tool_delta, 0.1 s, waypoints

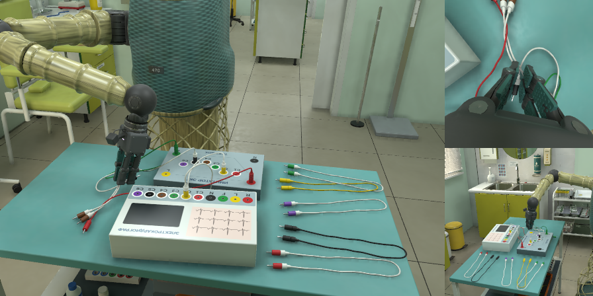R -269 615 942, -25 95 -17, -57 0 82, 12. Camera 664, 1 48 88, 100 -2 0

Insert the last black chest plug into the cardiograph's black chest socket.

R516472452507531486494
